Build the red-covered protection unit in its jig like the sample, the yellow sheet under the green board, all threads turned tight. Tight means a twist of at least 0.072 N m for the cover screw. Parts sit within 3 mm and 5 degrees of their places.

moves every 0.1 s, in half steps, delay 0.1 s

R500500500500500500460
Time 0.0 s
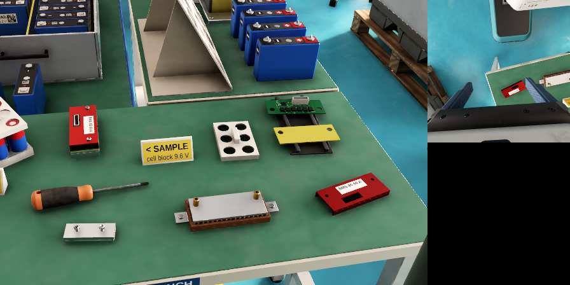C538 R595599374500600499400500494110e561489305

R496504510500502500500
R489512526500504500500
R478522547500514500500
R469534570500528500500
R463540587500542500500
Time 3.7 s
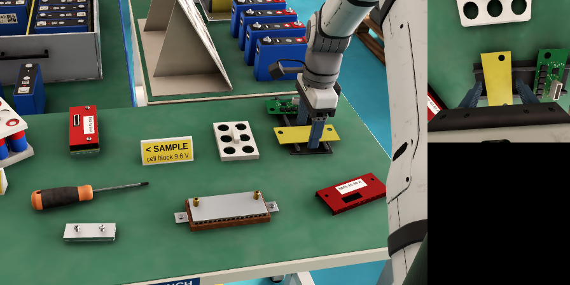C538 R559656455500600500482500598070e558538383

R500500500
hold
R500496500
R500480500
R497460493500500500497
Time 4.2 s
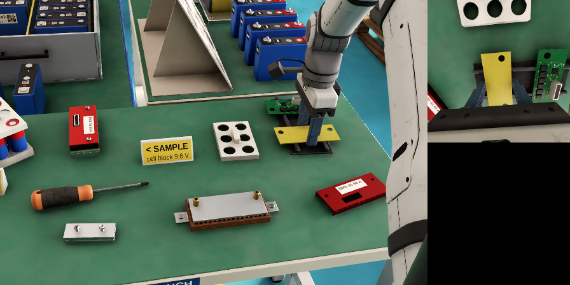C538 R559656455500600500482500598053e558538383

R483444473
R465442450500498500500
R448458428
R440480414500498500500
R437496407500498500500
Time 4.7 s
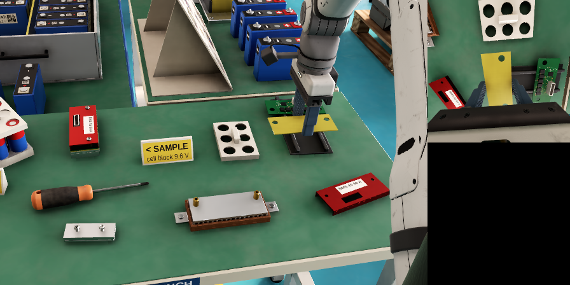C538 R552644445500600500481500598053e554525374

R436500406500498500500
R436500406498496499500
R436498406
R436500406499498502500
R437502407499498502500
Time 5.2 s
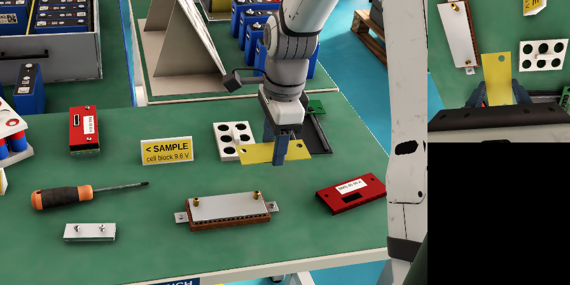C538 R535644421501600500479500598053e545513362

R440506411
R447512423
R465522450500498500500
R484526476
R494518494
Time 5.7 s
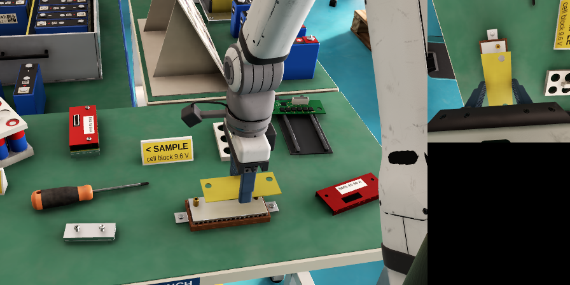C538 R521646400501600501477499597053e537508354

R498506499499500502500
hold
hold
R488504497
R475506494
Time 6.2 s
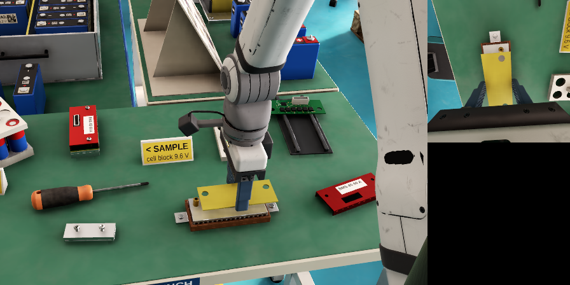C538 R521649400500600500477500597053e536510355

R478508494
R490508496
R498510499
R500512500
R500514500
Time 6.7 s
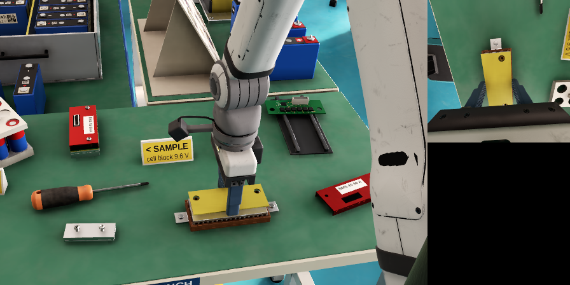C538 R517651399500600500477500597053e533511356

R500514500
R500514500498500499506
R500510500
R500506500
hold
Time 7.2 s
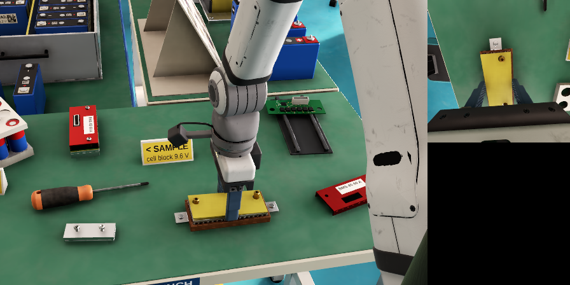C538 R517654399500600500477500597054e533513358

hold
hold
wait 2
R500500500500500500517
hold
hold
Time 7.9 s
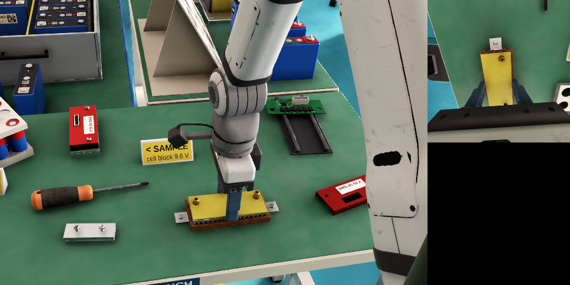C538 R517654399501600500477500597053e532513358

hold
hold
hold
R500490500
R500472500
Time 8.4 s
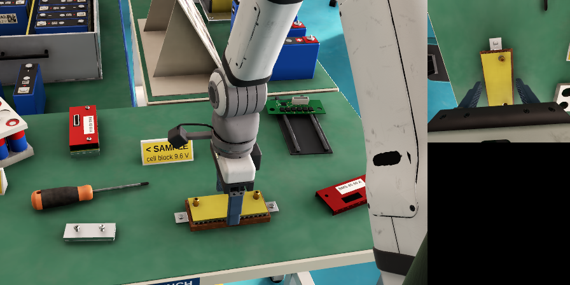C538 R517654399500600500477500597070e532513358

R506450513502490501500
R517436534500472500500
R531442561500444500500
R541466582500412500500
R547488595500390500500
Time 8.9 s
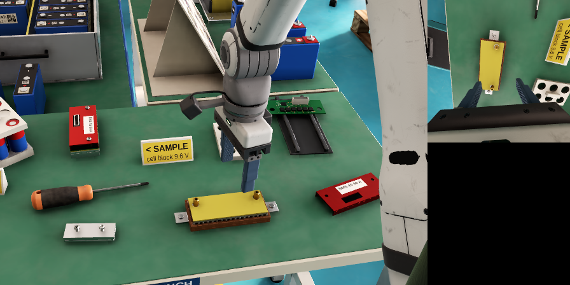C538 R521641408500600500450500587070e538508353

R549498600501382498500
R549500600501380498500
R549500600501380498500
R549500600501380498500
R549500600501380498500
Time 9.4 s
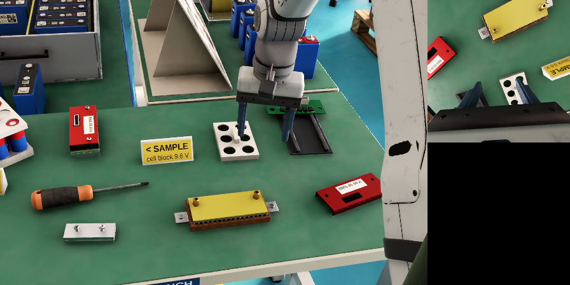C538 R534641434499600500400499499070e544517366

R547500599501382498500
R549500600503382499500
R549500600503380499500
R549498600501380498500
R546502597501390498500
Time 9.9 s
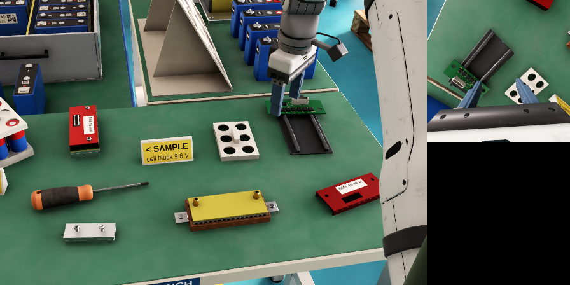C538 R547641461500600500454499411070e551532379

R544508593503408499500
R537516574503438499500
R522526544501470498500
R507524519
R501512506502498501500
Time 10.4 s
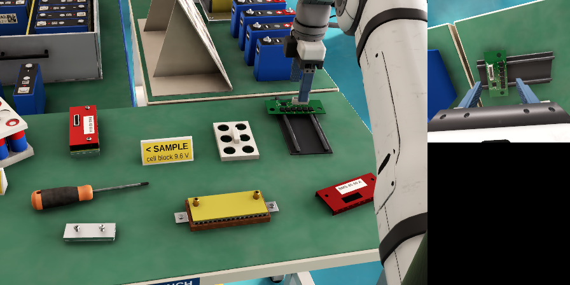C538 R555645479500600499511499401070e556554391

R499500502502500501500
hold
hold
hold
R500514500
